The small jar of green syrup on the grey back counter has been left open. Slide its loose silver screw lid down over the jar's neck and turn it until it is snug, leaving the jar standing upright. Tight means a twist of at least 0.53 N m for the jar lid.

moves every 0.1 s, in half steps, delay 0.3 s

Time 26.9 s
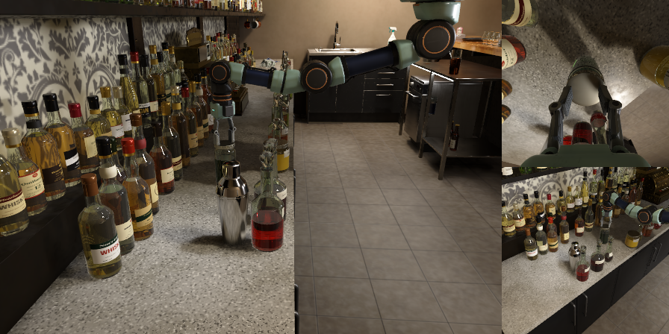C521 R474602575500600500593500537045e551549568

R514544495499586498500
R514544495500572500500
R514544495500558500500
R512544493499548498500
R512544493499542498500
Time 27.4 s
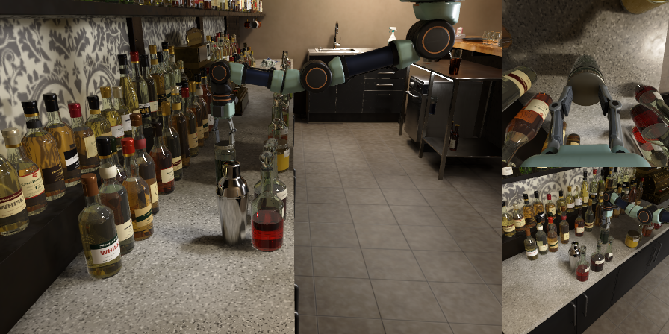C521 R474602575500600500588500453045e551549568

R514544495499536498500
R512544496500532500500
R513544497499528498500
R513544497499524498500
R514544499500516497500
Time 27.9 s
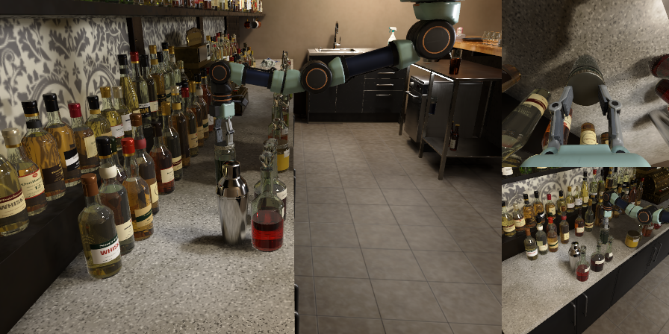C521 R474602574499600500566500425044e551550568

R514544499
hold
hold
R510530500499506498510
R508518501499506498503
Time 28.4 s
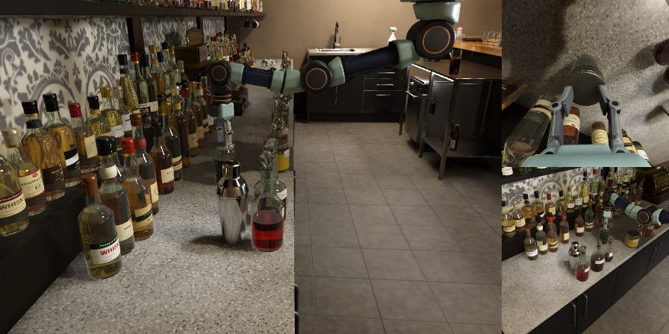C521 R474602574499600500557500418044e551549568

R506504501
R501488502502504499512
R498472501
R497456500500502500534
R500444500
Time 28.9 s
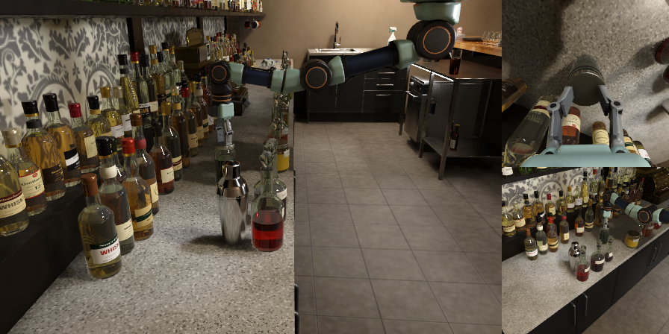C521 R474602574500600500555500417047e550547568

R500436500500500500527
R500440500
R502452499
R502476499
R500494500
